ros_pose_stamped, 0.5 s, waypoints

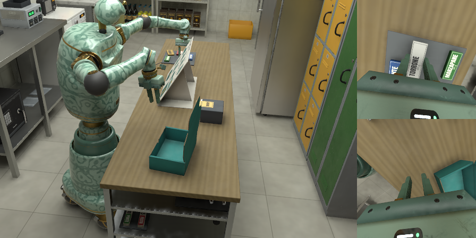R 418 -254 144, 17 0 -99, 92 -35 16, 26. L 455 613 42, 1 -24 -97, -100 0 -1, 35. Base. Camera 665 -1565 858, -9 85 -52, 99 12 4
right_pose: {position: {x: 0.4180, y: -0.2544, z: 0.1443}, orientation: {x: 0.819, y: 0.568, z: 0.068, w: 0.048}}
right_gripper: {position: 0.0263}
left_pose: {position: {x: 0.4547, y: 0.6128, z: 0.0424}, orientation: {x: 0.703, y: -0.700, z: 0.090, w: 0.084}}
left_gripper: {position: 0.0346}
base: {forward: 0.0000, left: 0.0000, turn_left: 0.000}

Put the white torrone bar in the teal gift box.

right_pose: {position: {x: 0.4174, y: -0.2546, z: 0.1445}, orientation: {x: 0.819, y: 0.568, z: 0.068, w: 0.048}}
left_pose: {position: {x: 0.3816, y: 0.5791, z: 0.1227}, orientation: {x: 0.803, y: -0.587, z: 0.101, w: 0.026}}
left_gripper: {position: 0.0318}
base: {forward: 0.0002, left: 0.0002, turn_left: 0.000}
